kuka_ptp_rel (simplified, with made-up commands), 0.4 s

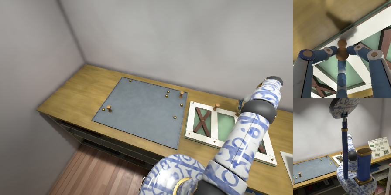R joints 20 70 -17 38 17 74 122, 642 -274 82, -1 1 -100, -89 -46 0, 22, tips 0 -19 145, 16 9 145, -17 9 145. Torso joints 574. Base. Camera 12 176 773, 60 21 -78, 33 -94 0

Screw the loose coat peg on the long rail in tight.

PTP_REL {A1 0.18, A2 0.09, A3 0.35, A4 -0.33, A5 -0.24, A6 0.19, A7 -0.78}
GRIP(25.9)
SET_thumb({thumb_x 0.0, thumb_y -10.6, thumb_z 4.2})
SET_index({index_x 14.3, index_y 6.5, index_z 6.3})
SET_middle({middle_x -14.8, middle_y 8.2, middle_z 7.5})
